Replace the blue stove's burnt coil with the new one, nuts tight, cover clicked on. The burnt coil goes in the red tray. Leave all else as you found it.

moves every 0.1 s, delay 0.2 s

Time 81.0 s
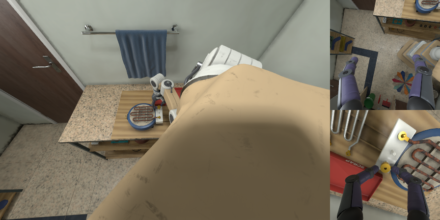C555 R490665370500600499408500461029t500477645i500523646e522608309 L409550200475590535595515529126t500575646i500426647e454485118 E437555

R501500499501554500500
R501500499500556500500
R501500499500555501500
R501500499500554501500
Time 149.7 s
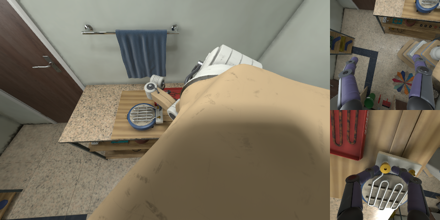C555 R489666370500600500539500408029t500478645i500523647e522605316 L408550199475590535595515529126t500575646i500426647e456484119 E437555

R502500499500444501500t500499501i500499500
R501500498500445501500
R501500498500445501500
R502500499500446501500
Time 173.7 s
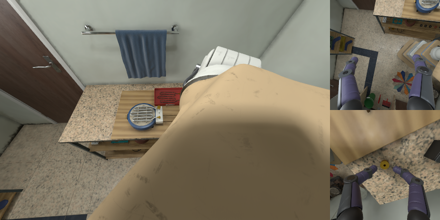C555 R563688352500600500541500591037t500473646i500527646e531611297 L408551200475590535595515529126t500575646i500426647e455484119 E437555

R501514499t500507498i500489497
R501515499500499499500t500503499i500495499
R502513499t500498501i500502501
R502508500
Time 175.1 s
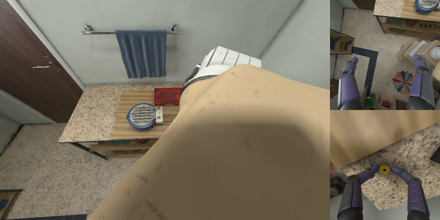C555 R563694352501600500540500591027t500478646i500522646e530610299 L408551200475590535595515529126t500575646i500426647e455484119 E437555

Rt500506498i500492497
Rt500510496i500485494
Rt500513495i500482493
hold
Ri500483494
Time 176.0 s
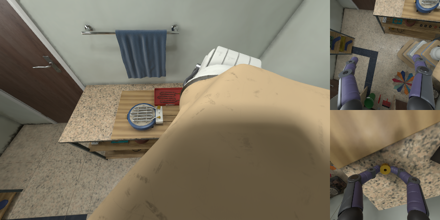C555 R563694352501600500540500591020t500482645i500518645e530610299 L408551200475590535595515529126t500575646i500426647e455484119 E437555

R501494500
R501481500
R502469499
R502460499t500506498i500492497
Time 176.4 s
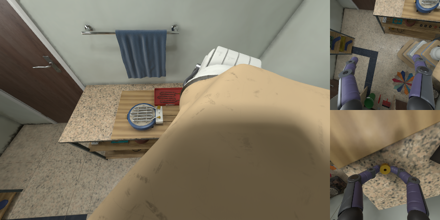C555 R563693352501600500540500591021t500481646i500519646e530610299 L408551200475590535595515529126t500575646i500426647e455484119 E437555

R500454500t500507498i500490497
R497451500t500509497i500488496
R485458499t500510496i500486495
R467467499t500511496i500484494
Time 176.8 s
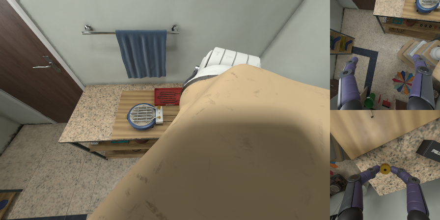C555 R563675352502600500540499592021t500481646i500518646e534611292 L408551200475590535595515529126t500575646i500426647e456484119 E437555

R452480497t500512495i500482493
R444493496
R440499497
R443501497500500502500i500481493
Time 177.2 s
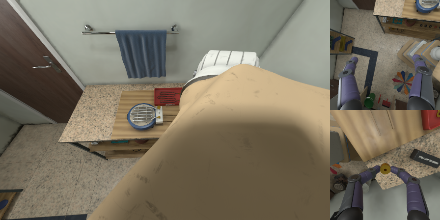C555 R550660352502600500540499592020t500482645i500518646e543610285 L408551200475590535595515529126t500575646i500426647e455484120 E437555

R453501498500491502500
R466501498500475502500
R475501498500460502500
R480501499500451501500
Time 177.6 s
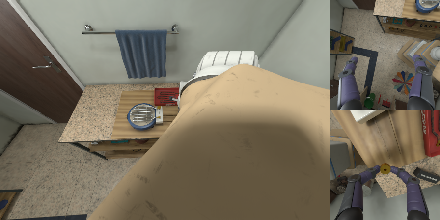C555 R526660351502600500535499594019t500482645i500518646e546610286 L408551200475590535595515529126t500575646i500426647e456484120 E437555

R484501499499448501500
R486501499499447501500
R487501500500447501500
R488501499500448501500
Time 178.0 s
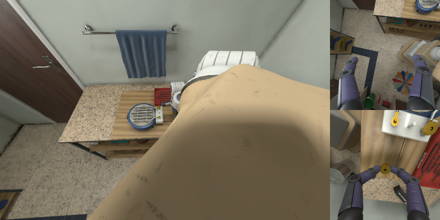C555 R516660351501600500469500595019t500482645i500518646e541610286 L408551200475590535595515529126t500575646i500426647e456484119 E437555

R488501499500447501500
R489501499500447501500
R488500499499448501500
R488500499500448500500
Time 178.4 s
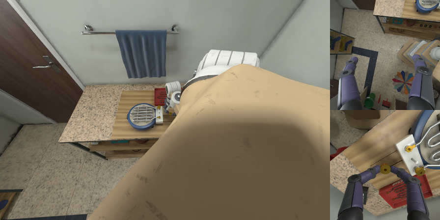C555 R510660351500600500410500543019t500482645i500518646e536611285 L408551200475590535595515529126t500575646i500426647e456484119 E437555

R488500500500447500500
R489501500500447500500
R488500500500447501500
R487500499500446501500
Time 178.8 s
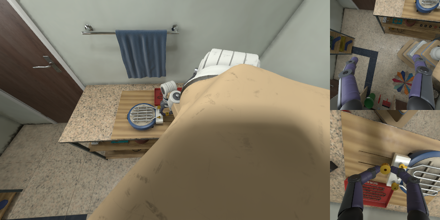C555 R504660351500600500406501466019t500482645i500518646e531611286 L408551200475590535595515529126t500575646i500426647e456484119 E437555

R486500499500447501500
R485501499500447500500
R484501499500452500500
R484501500500459501500
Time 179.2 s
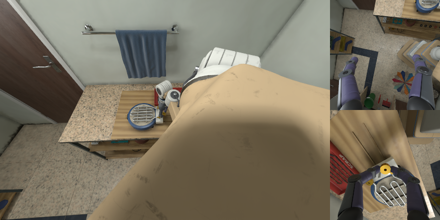C555 R498660351500600500460500408019t500482645i500518646e526610287 L408551200475590535595515529126t500575646i500426647e456484119 E437555

R489502499499472501500
R495501499500488501500
Rt500510497i500484494
Rt500506499i500490497
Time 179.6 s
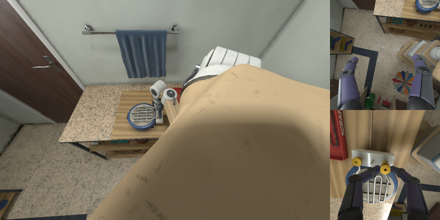C555 R491661350500600500519500402019t500482645i500518646e522610290 L408551199475590535595515529126t500575646i500426647e456484119 E437555

Rt500505499i500492498
hold
hold
Rt500505498i500492497
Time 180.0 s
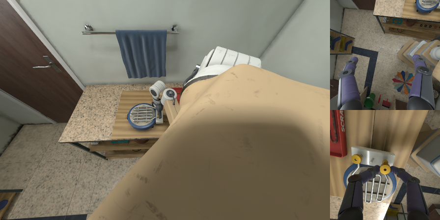C555 R491661350500600500521500402021t500481646i500518646e522610290 L408551199475590535595515529126t500575646i500426647e456484119 E437555

Ri500493497
R501498499i500493498
Ri500493498
Ri500492497
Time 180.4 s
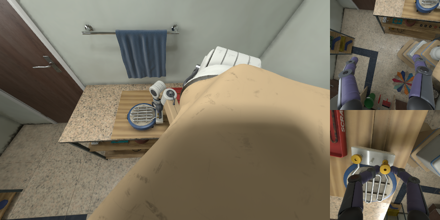C555 R491661350500600500521500402021t500481646i500519646e522610289 L408551199475590535595515529126t500575646i500426647e456484119 E437555

R501500500
hold
R501501500t500506498
R501505500499499500500i500492498
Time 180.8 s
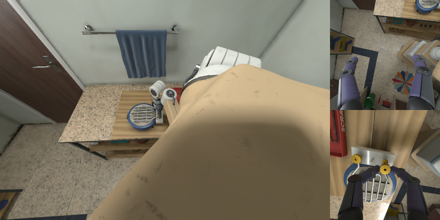C555 R491661350500600500521500402021t500481646i500518646e522610289 L408551199475590535595515529126t500575646i500426647e456484119 E437555

R501510499
R501510499
R501508499
R501504499
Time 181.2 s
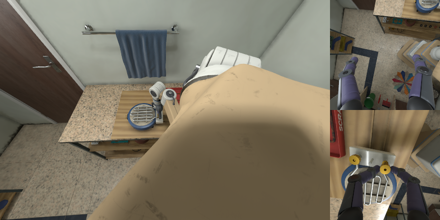C555 R491664350501600499522499402021t500482646i500519646e523610290 L408551199475590535595515529126t500575646i500426647e456484119 E437555

hold
R501500500
hold
hold
R501501499
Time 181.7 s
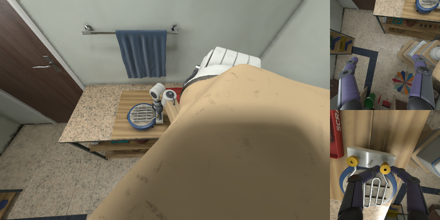C555 R491665350501600499522499402021t500482646i500519646e524610291 L408551199475590535595515529126t500575646i500426647e456484119 E437555

R501503499
R501504499
R501504499500504501500
R501502500500523501500
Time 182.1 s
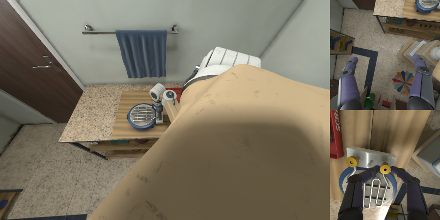C555 R491666350501600500522499402021t500482646i500519646e525610291 L408551199475590535595515529126t500575646i500426647e456484119 E437555

R501501500500544500500
R501501500500553500500t500506498i500489496
R501501501500554501500t500508497i500487495
R501501501500554501500t500509497i500485495
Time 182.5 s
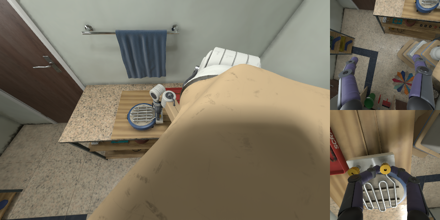C555 R491667351501600500477500403020t500482646i500519646e527611291 L408551200475590535595515529126t500575646i500426647e456484119 E437555

R501501501500554500500t500510496i500484494
R501501500500554500500t500511496i500482493
R502501500500555500500t500512496i500482493
R502501500500553500500
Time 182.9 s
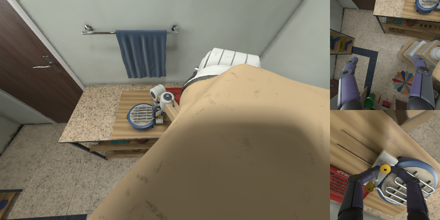C555 R491667351500600500413500451019t500482645i500518646e530611292 L408551200475590535595515529126t500575646i500426647e456484120 E437555

R502501500500554500500t500512495
R502501500500555500500
R502501500500555500500
R502501500501555500500
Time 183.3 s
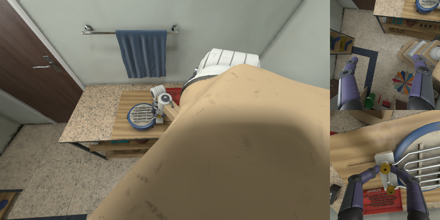C555 R491667351500600500405500530019t500482646i500518646e533611293 L408551200475590535595515529126t500575646i500426647e456484120 E437555

R501501500501555500500
R502501500500553501500
R502501500500554501500
R502501500500554500500
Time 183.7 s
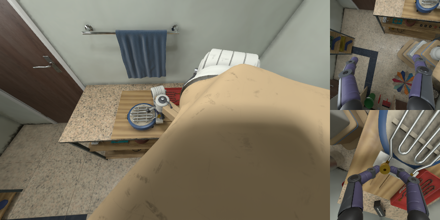C555 R491667351500600500458500591019t500481646i500517646e536611296 L408551200475590535595515529126t500575646i500426647e456484120 E437555

R502501500500554500500
R502501500500554500500e487497524
R501501500500554500500
R501500500500554500500
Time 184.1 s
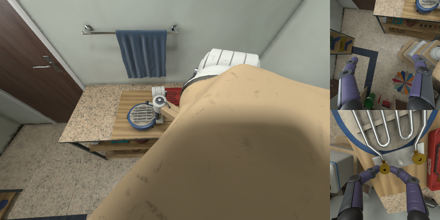C555 R491667350500600500538500593019t500482646i500517646e537610300 L408551200475590535595515529126t500575646i500426647e456484119 E437555

R502500500500554500500
R501501500500555500500e482498513
R501500500500555500500e482499508
R501500500500555500500e482499506
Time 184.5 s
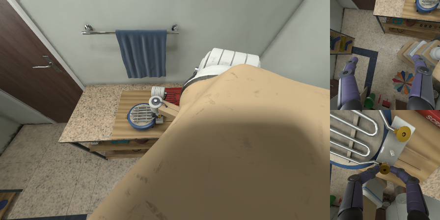C555 R491667350500600500594500535019t500482646i500517646e537609306 L408550200475590535595515529126t500575646i500426647e456484119 E437555

R501500500500552500500e482499505
R501500500500532500500
hold
hold
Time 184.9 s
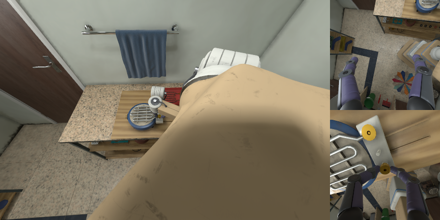C555 R491667350500600500592500461019t500482645i500517646e537609307 L408550200475590535595515529126t500575646i500426647e456484119 E437555

R502500500500500500500
hold
Rt500509497i500487495
Rt500503499i500495499
Rt500499500i500501500
Rt500497500i500503500
Rt500497500
hold
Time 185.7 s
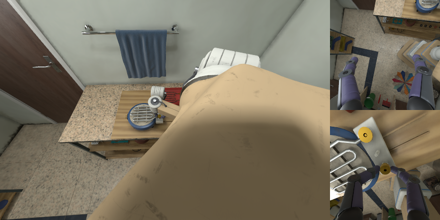C555 R491667350500600500590500457022t500481646i500519646e537609307 L408550200475590535595515529126t500575646i500426647e456484119 E437555

hold
Ri500501500
R502500499500496500500t500499500
R502497500500477500500i500501500
R502494500500457500500t500499500i500501500
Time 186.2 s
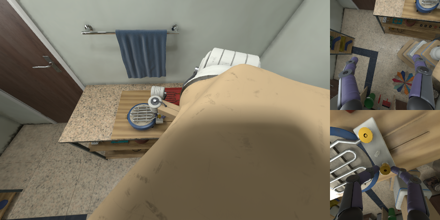C555 R491667350500600500591500458027t500478646i500521646e537609307 L408550199475590535595515529126t500575646i500426647e456484119 E437555

R502495500500448500500
R502499500500446500500t500499500
R502501499500445501500
R501500498500446501500
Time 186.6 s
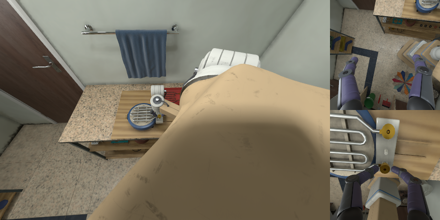C555 R491665351501600500598499520029t500477646i500522646e538609305 L408550199475590535595515529126t500575646i500426647e456484119 E437555

R501500498500445500500
R502501499500446500500
R502501500500445501500
R501501499500446501500
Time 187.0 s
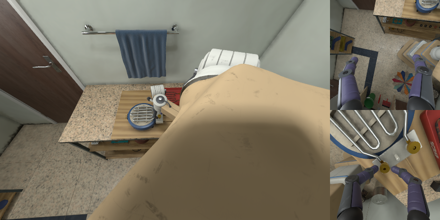C555 R491665350501600500551500586029t500477646i500522646e538610300 L408550199475590535595515529126t500575646i500426647e456484119 E437555

R501501499500447500500
R501501499500446500500
R501500499500446501500
R501500499500446501500
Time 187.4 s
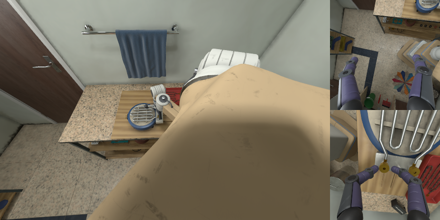C555 R491665351501600500471500596029t500477646i500522646e536611296 L408550199475590535595515529126t500575646i500426647e456484119 E437555

R501501499500445500500
R501501500500446500500
R501500500499445500500
R501500499499445500500
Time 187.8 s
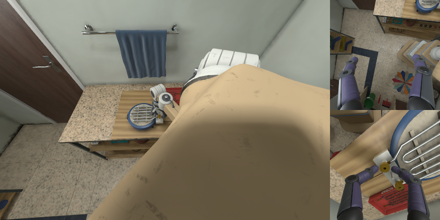C555 R491666351500600501410500544029t500477646i500522646e533611292 L408550199475590535595515529126t500575646i500426647e456484119 E437555

R501501499500446501500
R501501499500445501500
R501500499500446500500
R501500499500446500500
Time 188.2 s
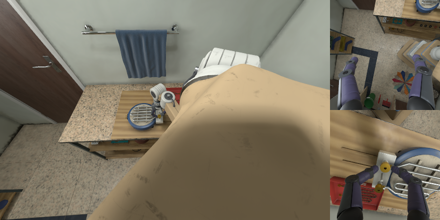C555 R491666351500600500407500463029t500477646i500522646e530611291 L408550199475590535595515529126t500575646i500426647e456484119 E437555

R501500499500446501500
R501500500499445501500
R500502500500445500500
R501504500500449500500
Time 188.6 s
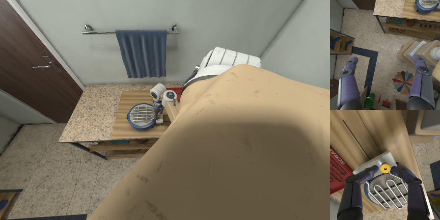C555 R491666350500600500463500407029t500477646i500522646e525610290 L408550199475590535595515529126t500575646i500426647e456484119 E437555

R502503499500468501500
R501500499500489501500
hold
hold
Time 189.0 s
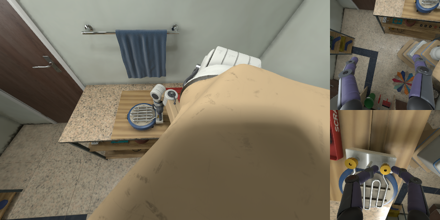C555 R491667350500600500522500402029t500477646i500522646e523610292 L408550199475590535595515529126t500575646i500426647e456484119 E437555

hold
Rt500504500i500496500
hold
Rt500504500i500496500
Rt500501500i500498499
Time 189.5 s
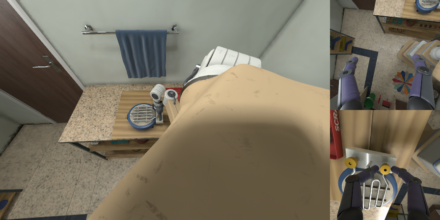C555 R491667350500600500521500402026t500479646i500521646e523610292 L408550199475590535595515529126t500575646i500426647e456484119 E437555

Rt500507497i500487495
Rt500514494i500477490
Rt500517493i500474488
R501499500
Rt500517493i500474488
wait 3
R501499500500512501500
R501499500500534500500
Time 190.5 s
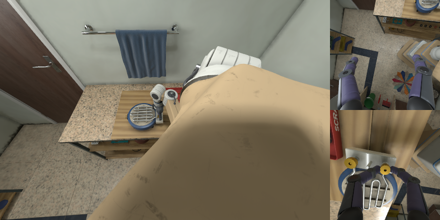C555 R491667350500600500521500402019t500482645i500518645e523610292 L408550199475590535595515529126t500575646i500426647e456484119 E437555

R501499500500549500500
R502500500500553501500
R501500500500555501500
R501499500500555500500
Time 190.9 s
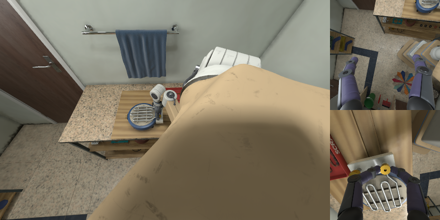C555 R491667350500600500469500405019t500483645i500518645e525610291 L408550199475590535595515529126t500575646i500426647e456484119 E437555

R501500500500555500500
R501500500500554500500
R501499500500554501500
R501500500500554501500
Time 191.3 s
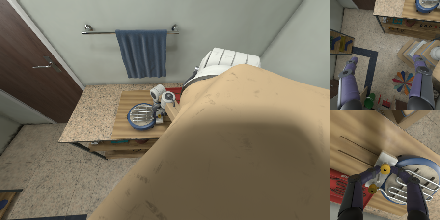C555 R491667350500600500408500460019t500483645i500518645e529611291 L408550200475590535595515529126t500575646i500426647e456484119 E437555

R501500500500555500500
R501500500500554500500
R501500500500555500500
R501500500500553500500
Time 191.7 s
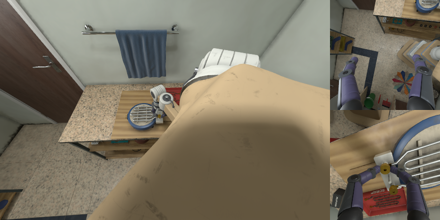C555 R491667350500600500409500540019t500482645i500517645e532611292 L408550200475590535595515529126t500575646i500426647e456484119 E437555

R501500500500554500500
R502500500501554500500
R502500500501555500500
R502500501500555500500
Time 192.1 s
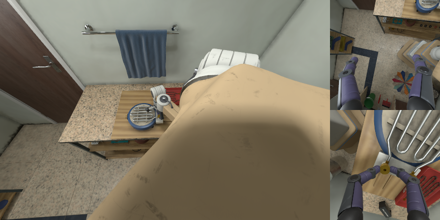C555 R491667350500600500467500594019t500482645i500517645e535611294 L408550200475590535595515529126t500575646i500426647e456484119 E437555

R502500500500554500500
R502500500500555500500
R502500500500555500500t500518492i500476489
R502500500500555500500
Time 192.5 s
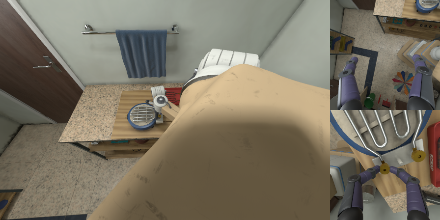C555 R491667350501600500547500588019t500482645i500517645e537611298 L408550199475590535595515529126t500575646i500426647e456484119 E437555

R502500500500555500500
R502499500500554500500
R502499500500555500500
R502500500500555500500
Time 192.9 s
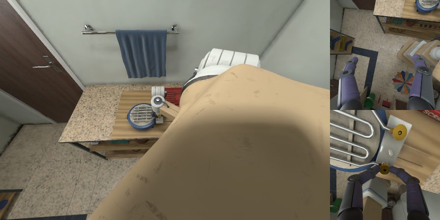C555 R491667350500600500597500526019t500482645i500517645e537610302 L408550199475590535595515529126t500575646i500426647e456484119 E437555

R502499501500543499500
R502499500500521499500
hold
hold
